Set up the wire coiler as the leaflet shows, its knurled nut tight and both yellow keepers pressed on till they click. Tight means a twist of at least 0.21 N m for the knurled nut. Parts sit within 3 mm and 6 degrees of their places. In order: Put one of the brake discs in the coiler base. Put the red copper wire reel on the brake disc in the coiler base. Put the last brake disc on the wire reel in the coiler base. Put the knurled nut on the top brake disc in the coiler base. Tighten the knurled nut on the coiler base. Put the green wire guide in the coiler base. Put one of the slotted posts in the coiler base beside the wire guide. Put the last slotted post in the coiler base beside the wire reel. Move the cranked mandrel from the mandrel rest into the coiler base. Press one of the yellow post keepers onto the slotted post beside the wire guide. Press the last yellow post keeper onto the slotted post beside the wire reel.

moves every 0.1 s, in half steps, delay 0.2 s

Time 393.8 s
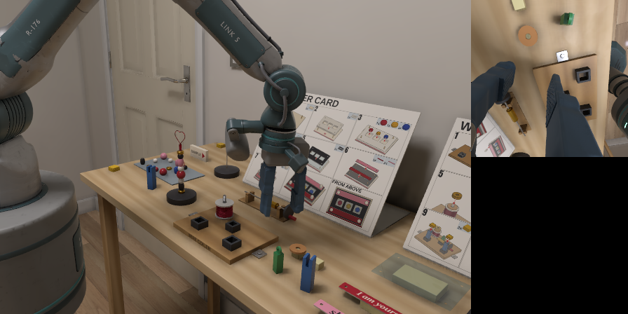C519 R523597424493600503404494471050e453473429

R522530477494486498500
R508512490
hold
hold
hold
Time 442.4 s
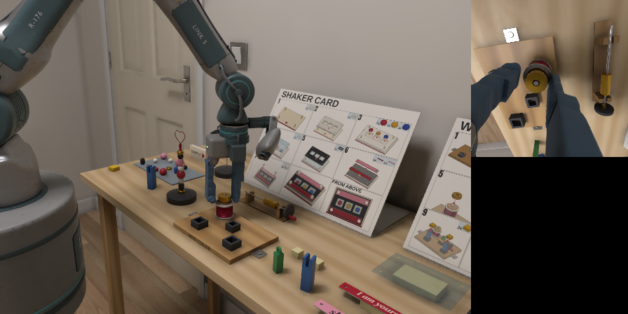C519 R500600459500600500582500557043e440463447

R480496507500378500500
R478496506500378500500
R480498502500378500500
R480498496500380500500
R481498491500380502500
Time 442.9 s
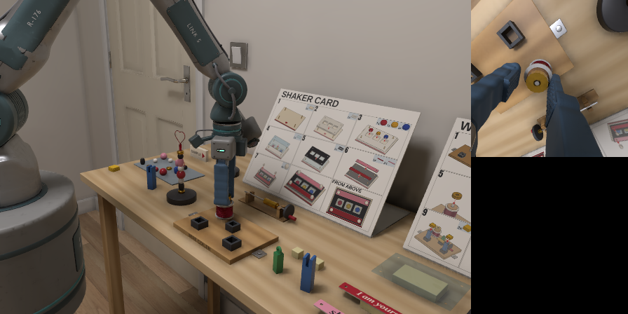C519 R495600461500600500487500599043e437461448

R483496489499378502500
R485496486500378500500
R488496481500378500500
R492498479498378501500
R495498480498378501500
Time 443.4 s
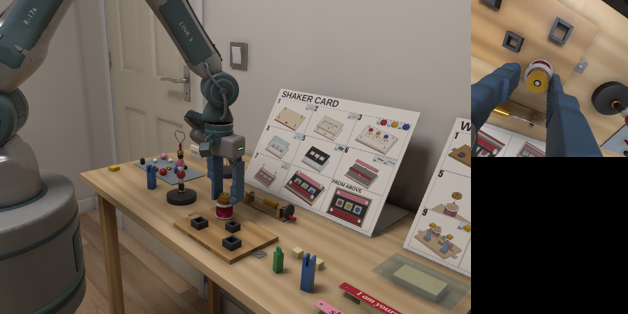C519 R492600458500600500410500544043e435459446

R502498482498378500500
R506496483500378500500
R510496484500378500500
R511496486498378499500
R514498491497388500500
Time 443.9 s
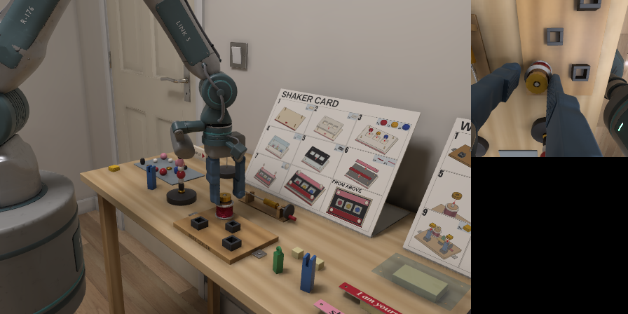C519 R493600453500600501427500432043e435459444

R513498498497404499500
R509500505500432500500
R501504506500468500500
R498504502500492500460
R498504502500500498460
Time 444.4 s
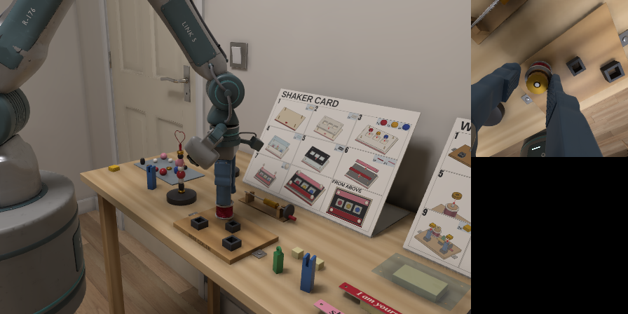C519 R496600452499600500489500401043e437461443

R498504502500502500460
R498504500500502500471
hold
hold
R496504500500518500500
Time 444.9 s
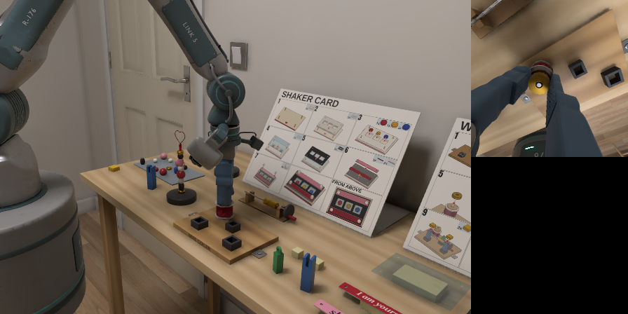C519 R496600453500600500490500400029e437461444

R492504501502546500500
R490504501502578500500
R487504505502602500500
R488504509502616499500
R489504512502620499500
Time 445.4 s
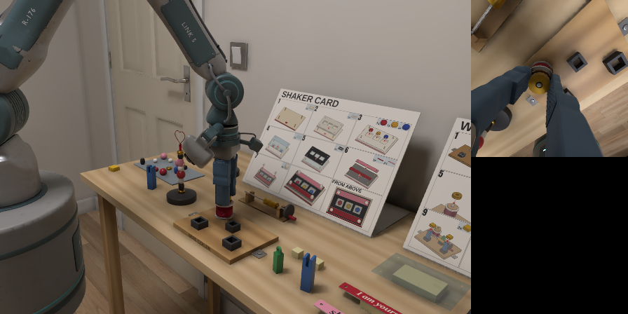C519 R494600453500600499454499411029e437460444

R493504513501620499500
R496504514501620498500
R499504515503612497500
R502504512503596496500
R504504510502580496500
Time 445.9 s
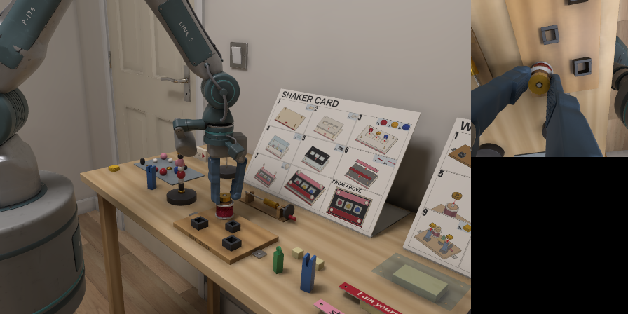C519 R492600456499600499400499503029e436460446

R507504507501568496500
R510504505501566496500
R512504503500574496500
R514504504500580496500
R514504502499584496500
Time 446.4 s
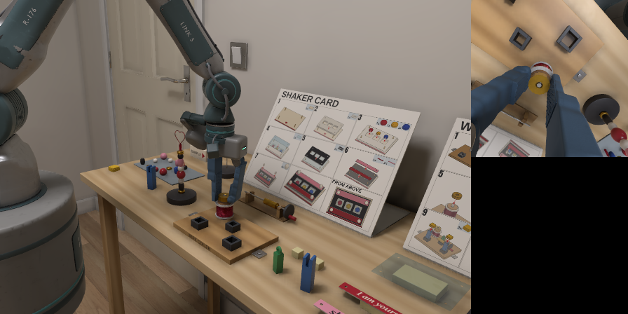C519 R493600458498600500421498561029e437461446

R514504500499584496500
R514504498498584496500
R514504496497584496500
R513504494497586497500
R514504493498586498500
